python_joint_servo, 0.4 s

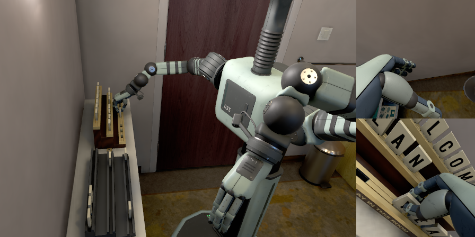R joints 130 125 48 97 43 19 -103, 322 -593 75, 5 -2 -100, 92 -40 5, 3, tips 13 31 104, 20 46 106, 5 47 105, -8 36 47. L joints 163 54 46 111 79 -9 -27, 461 341 433, 0 0 -100, -96 -29 0, 81, tips 13 10 103, 18 -89 104, 3 -89 105, -11 -90 102. Torso joints 802. Base. Camera 767 573 862, -48 -68 -55, -85 52 10
right.servo_j([2.264, 2.183, 0.844, 1.698, 0.746, 0.325, -1.794])
right.gripper.move(0.003)
right.move_thumb(0.013, 0.031, 0.104)
right.move_index(0.020, 0.046, 0.106)
right.move_middle(0.005, 0.047, 0.105)
right.move_ring(-0.008, 0.036, 0.047)
left.servo_j([2.854, 0.946, 0.805, 1.931, 1.384, -0.159, -0.476])
left.gripper.move(0.081)
left.move_thumb(0.013, 0.010, 0.103)
left.move_index(0.018, -0.089, 0.104)
left.move_middle(0.003, -0.089, 0.105)
left.move_ring(-0.011, -0.090, 0.102)
torso.move(0.802)
base.move(0.000, 0.000, 0.000)

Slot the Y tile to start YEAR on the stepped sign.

right.servo_j([2.266, 2.185, 0.834, 1.693, 0.735, 0.323, -1.800])
right.gripper.move(0.000)
right.move_thumb(0.014, 0.036, 0.102)
right.move_index(0.019, 0.042, 0.104)
right.move_middle(0.005, 0.044, 0.104)
left.servo_j([2.853, 0.944, 0.806, 1.931, 1.384, -0.159, -0.476])
